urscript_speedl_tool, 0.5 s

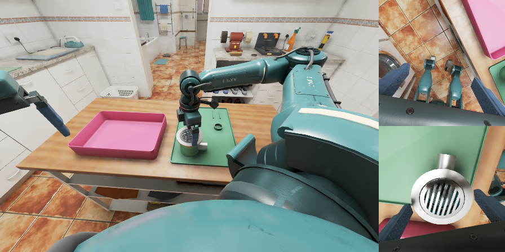R 2 369 359, 0 100 0, 29 0 -96, 110. L -311 188 149, 0 100 0, 74 0 67, 110. Base. Head -42 43. Camera 486, 0 68 73, 100 0 0

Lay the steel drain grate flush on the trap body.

speedl(in_tool([-0.018, -0.001, -0.148, 0.00, 0.00, 0.00]), a=5) # right
rq_move(1) # right
speedl(in_tool([0.000, 0.000, 0.000, 0.00, 0.00, 0.00]), a=5) # left
rq_move(0) # left
set_base([0.000, 0.000, 0.000])
set_head([0.00, 0.00])
